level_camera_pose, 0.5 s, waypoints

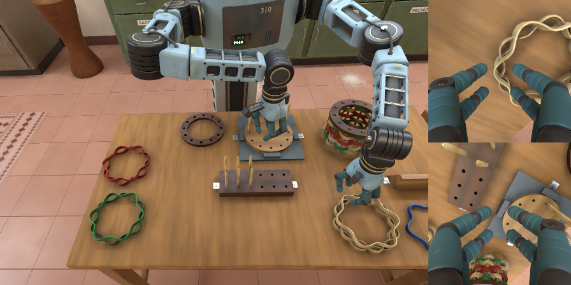R 133 565 519, 1 100 0, -45 0 90, 19, tips 18 -18 131, 19 18 131, -19 17 131, -19 -17 131. L 363 665 361, 0 100 0, 50 0 -87, 31, tips 19 24 131, 19 -23 131, -19 -23 131, -19 23 131. Base. Camera 742, -4 76 65, 100 5 0
R533641380501600500455500590019t500500500i500500500m500500500r500500500 L591666340500600500550500413031t500500500i500500500m500500500r500500500 B500500500

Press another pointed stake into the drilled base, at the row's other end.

R523664367500600500443500582019t500499500
